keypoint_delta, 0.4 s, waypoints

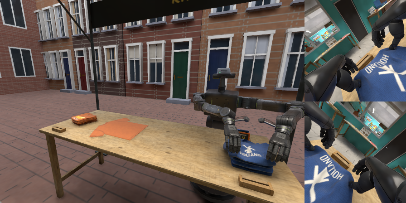R 463 438 700, -5 97 -26, -25 -26 -93, 28, tips 15 25 124, 21 68 125, 4 68 125, -13 69 121, -28 71 109. L 606 438 633, -26 96 -14, 67 28 69, 27, tips 15 -26 124, 21 -68 126, 4 -67 125, -12 -68 121, -27 -70 109. Base. Camera 545, 0 22 98, 100 0 0

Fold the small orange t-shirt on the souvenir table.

R498457506508503516503500494t500495500i500505500m500505500r500504500l500505500 L503456502509504517497502499t500504500i500495500m500496500r500495500l500495500 B500500500
